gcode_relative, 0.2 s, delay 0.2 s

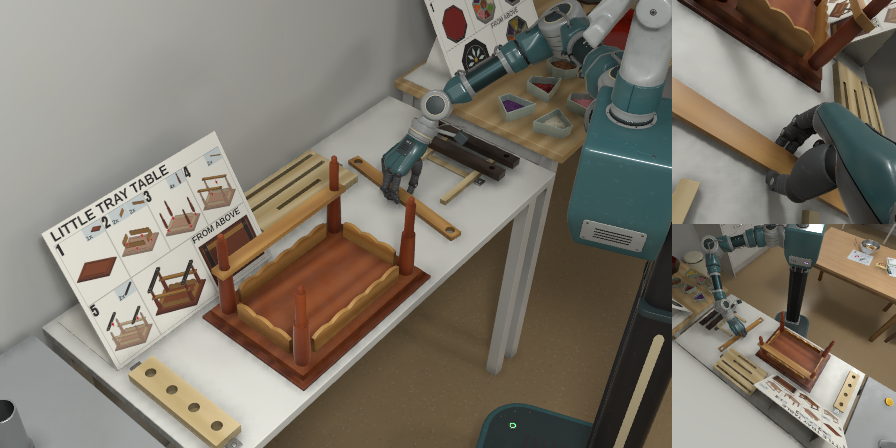R 493 -258 16, -1 0 -100, 50 86 0, 29, tips 16 25 125, 21 70 126, 4 70 126, -10 40 66, -21 39 60. Base. Camera 83 1264 1308, 27 -70 -66, -93 -36 1

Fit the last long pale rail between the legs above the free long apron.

G91 G1 X0.2 Y0.0 Z4.3 A0.0 B0.0 C0.0 S12.9
